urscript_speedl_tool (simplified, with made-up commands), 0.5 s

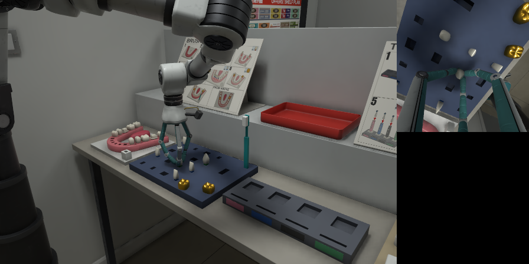R -85 443 890, 0 100 0, -69 0 -72, 14, tips 0 -22 201, 8 5 199, -7 5 199. Base. Camera 466, -1 36 93, 100 3 0

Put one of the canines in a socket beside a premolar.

speedl(in_tool([-0.002, -0.001, -0.065, 0.00, 0.00, 0.07]), a=5)
rq_move(254)
set_thumb([0.000, 0.000, 0.000])
set_index([0.000, 0.000, 0.000])
set_middle([0.000, 0.000, 0.000])
set_base([0.000, 0.000, 0.000])
